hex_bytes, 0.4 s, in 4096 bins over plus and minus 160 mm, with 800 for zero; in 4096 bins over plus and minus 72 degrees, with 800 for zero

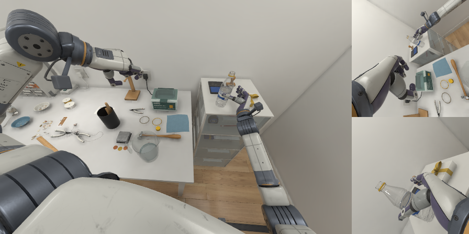R 302 387 516, -51 -6 86, 86 -1 51, 96, tips 15 -13 123, 21 106 124, 4 106 125, -12 107 122, -28 104 102. L -166 236 372, 4 91 42, -94 18 -29, 27, tips 16 -18 107, 16 -77 108, 6 -44 74, -10 -40 66, -21 -39 60. Base. Camera 633, 0 76 65, 100 0 0

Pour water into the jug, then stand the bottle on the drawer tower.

A857FE549800800800000800800800800800800800800800800800800800800800800800800800800800B6A800800800800800800800800800800800800800800800800800800
